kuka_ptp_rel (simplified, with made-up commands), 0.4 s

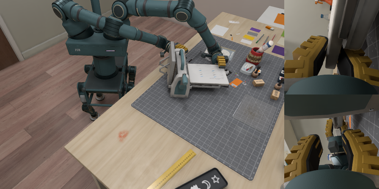R joints -55 107 47 68 5 -78 30, 249 552 81, 70 71 0, 0 0 -100, 32. L joints 64 57 -30 73 -65 -98 127, 360 743 75, 100 -1 1, 1 0 -100, 10. Torso joints 20. Camera 1232 349 769, -68 -3 -73, -5 100 0

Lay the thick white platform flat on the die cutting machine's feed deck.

R: GRIP(30.0)
L: PTP_REL {A1 0.04, A2 0.12, A3 0.02, A4 -0.08, A5 0.04, A6 -0.03, A7 -0.15}
L: GRIP(38.0)
